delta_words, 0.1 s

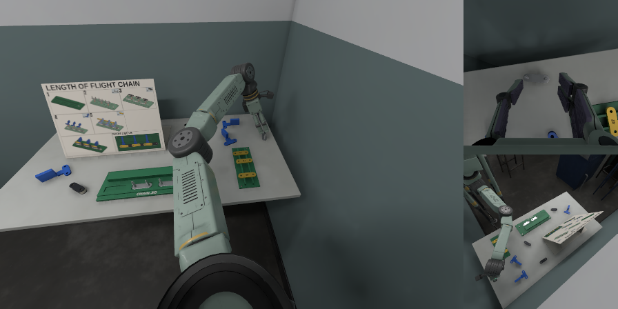R 142 453 647, 41 91 -2, -4 0 -100, 65. Base. Camera 531, 0 71 71, 100 0 0

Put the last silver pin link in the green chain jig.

R right 18 down 12 away 11 cw 4 tipright 2 B500500500
